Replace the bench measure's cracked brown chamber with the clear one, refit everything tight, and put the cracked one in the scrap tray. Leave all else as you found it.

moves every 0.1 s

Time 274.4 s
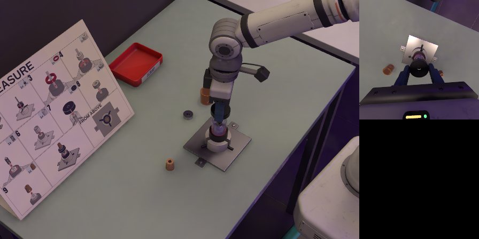C549 R524742466500600500480500402048e606643449

R500505500
R500505500
R500505500
R500505500
R500506500
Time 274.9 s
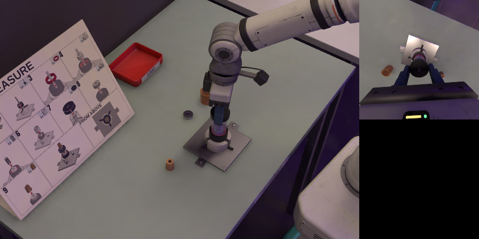C549 R524745466500600500480500402048e605643449

R501506500
R501505500
R500505500
R500505500
R500505500
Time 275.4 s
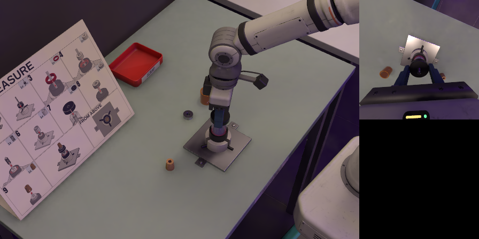C549 R524748466500600500480500402048e603643450

R500505500
R500506500
R500506500
R500505500
R500504500
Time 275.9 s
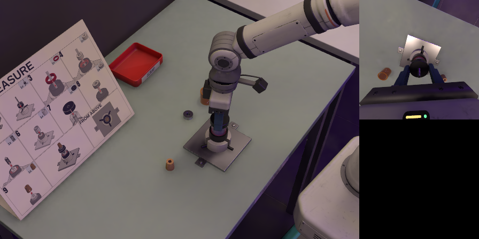C549 R524751466500600500480500402048e602644450

R500503500
hold
hold
R500500500
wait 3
R500500500500500500510
hold
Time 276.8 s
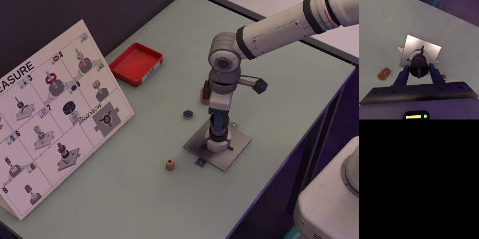C549 R524751466500600500480500402055e601644450

hold
hold
R500496500
R500488500
R500477500
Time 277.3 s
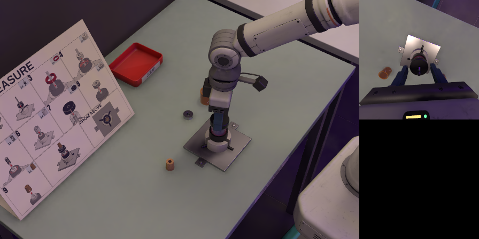C549 R524748466500600500480500402058e602643450

R500466500
R497463504
R492473512
R484486521500500500486
R475498531
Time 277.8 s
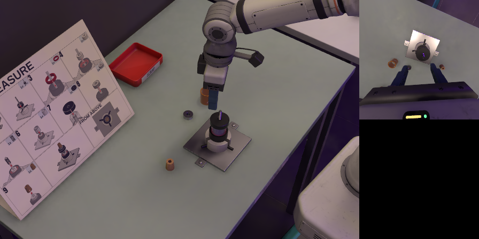C549 R518734474500600500480500402055e601644452

R470507538
R469518540
R474528535500500500500
R481539525
R488547515
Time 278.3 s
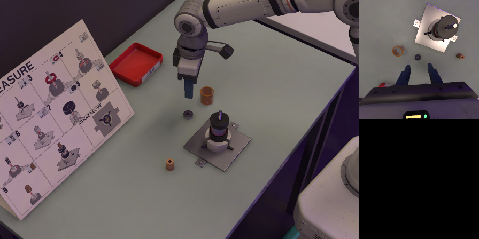C549 R505748489500600499479499402044e586650460

R495549507
R499544502
R501532500
R500519499
R500508499
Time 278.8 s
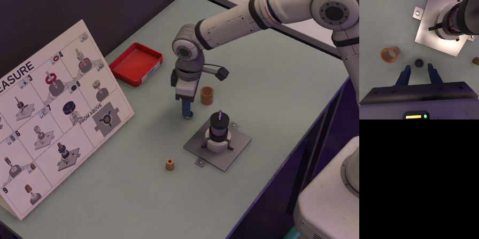C549 R504766490500600500480500402044e576655464

R501502500
R501500500
hold
R500503500
R500510500
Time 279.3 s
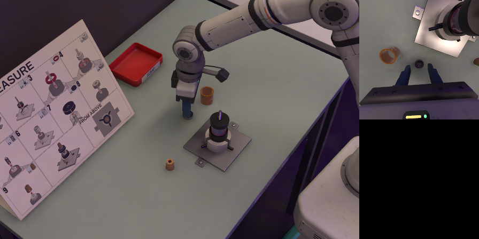C549 R505767490500600500480500402044e576655464

R500516500
R500517500
R500514500
R500507500
hold
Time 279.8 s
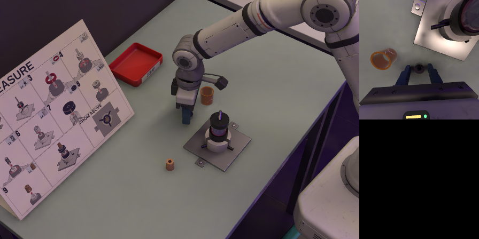C549 R505774490500600500480500402044e573658465

hold
R500500500500500500471
hold
hold
hold
hold
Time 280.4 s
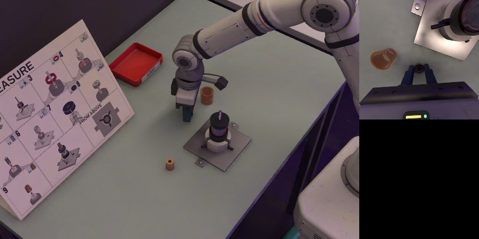C549 R504774490500600500480500402027e573658465

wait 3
R500494500
R500487500
R500478500500497500500
R500472500500490500500
R500465500500475500500
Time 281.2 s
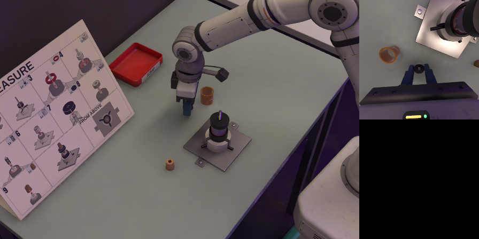C549 R504765490500600500486500401027e576655464

R500462500500459500500
R501461499500450500500
R502461497500446500500
R505462493500445500500
R509464488500445500500
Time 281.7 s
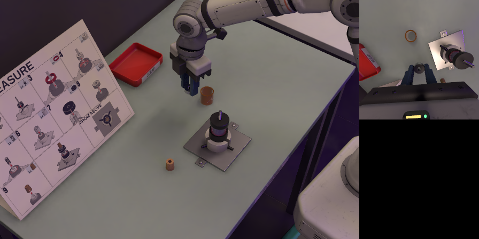C549 R506745489500600500568500427027e586650460

R514470482501445500500
R518477476501445500500
R521485471500446500500
R523491470500446499500
R523496471500445499500
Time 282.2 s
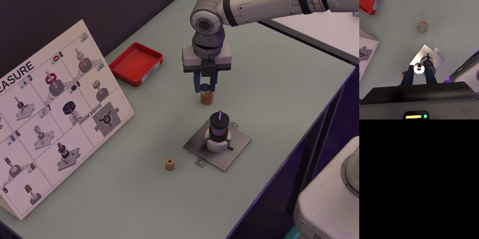C549 R516734476500600501598500519027e600644452

R521499472499445500500
R517504478499447500500
R512508484500452500500
R506510491500468500500
R503510496500484500500
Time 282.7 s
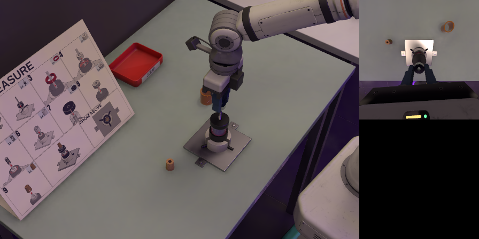C549 R524737466500600500549500587027e608642449

R501506500499494500500
hold
R500500500500500500500
hold
R500500500
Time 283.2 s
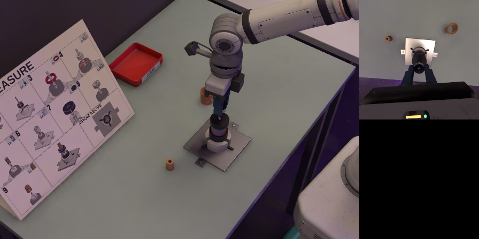C549 R524738466500600500544500590027e607642449

R500502501
R500504501
R500505500
R500505500
R500505500
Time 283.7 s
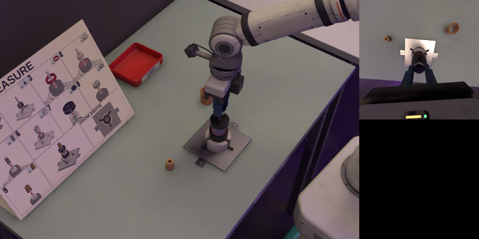C549 R524740466500600500544500590027e606643449

R500505500
R500505500
R500505500
R500505500
R501505500
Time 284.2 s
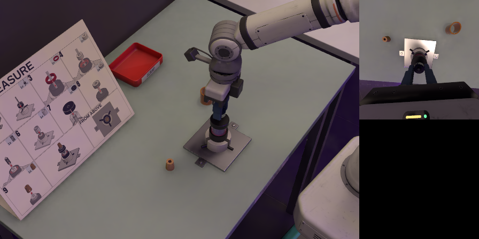C549 R524743466500600500544500590027e605643449

R501506500
R500506500
R500505500
R500504500
R500503500
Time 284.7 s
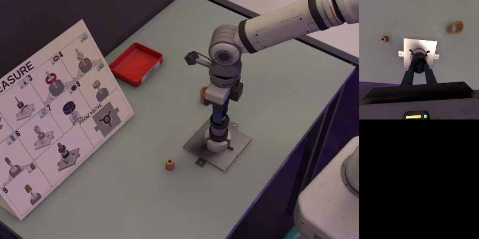C549 R524746466500600500544500590027e604643450

hold
hold
R500500500500524500500
R500500500500549500500
R500500500500560500500
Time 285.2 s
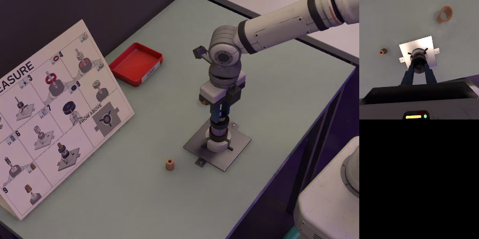C549 R524747466500600500579500561027e603643450

R500500500500560500500
R500500500500560500500
R500500500500560500500
R500500500500560500500
R500500500500560500500
